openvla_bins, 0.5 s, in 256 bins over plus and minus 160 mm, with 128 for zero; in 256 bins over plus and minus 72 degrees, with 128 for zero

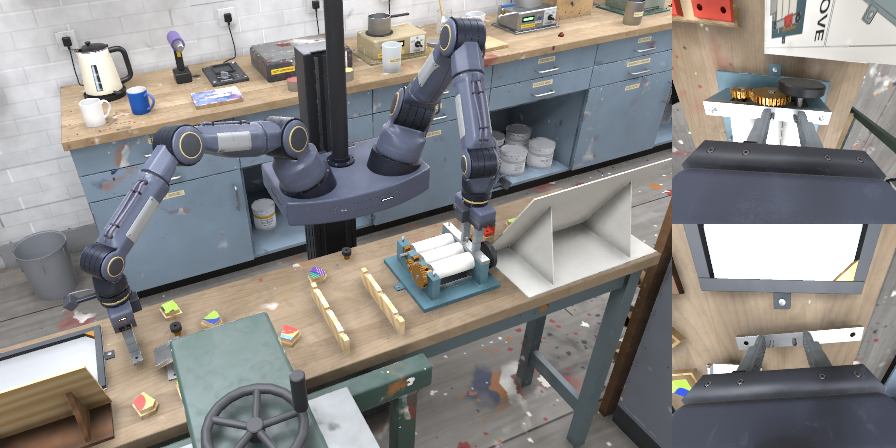R -475 262 1303, 4 82 57, -48 -48 73, 53. L 340 44 1432, 4 82 57, 39 51 -77, 37. Base. Camera 964, -5 -82 -57

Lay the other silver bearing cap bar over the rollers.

129 127 128 128 128 128 31 128 129 128 128 128 128 112 128 128 128
